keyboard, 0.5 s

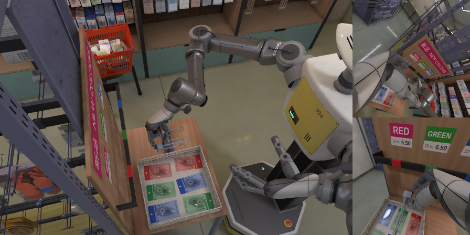R -68 900 493, 7 87 -49, -98 -5 -22, 6, tips 16 35 134, 17 66 136, 7 48 68, -11 46 60. L 191 580 290, -45 19 88, 79 -38 48, 104, tips 9 10 133, 25 -112 135, 6 -113 135, -11 -113 131. Camera 1252, 0 82 57, 100 0 0

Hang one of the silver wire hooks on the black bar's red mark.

R> a56 r64 s77 x6
